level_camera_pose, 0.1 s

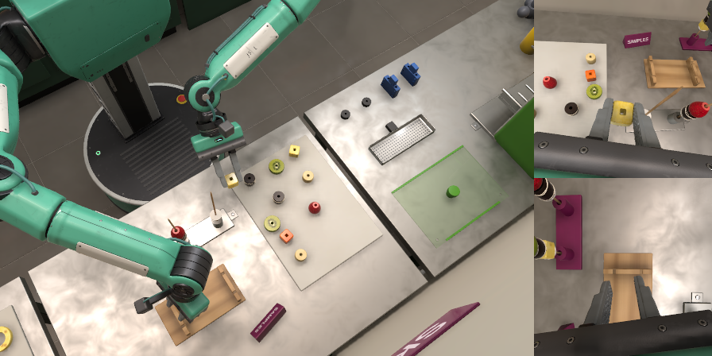R -180 1024 113, -25 94 -23, -69 -1 73, 30. L -66 957 398, 28 71 -65, -92 1 -39, 26. Base. Camera 1936, 2 92 39, 100 -2 0
R455756278475594477431499573030 L484739349528571435408501461026 B500500500

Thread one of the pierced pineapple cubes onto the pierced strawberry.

L471734348530571436409501458025
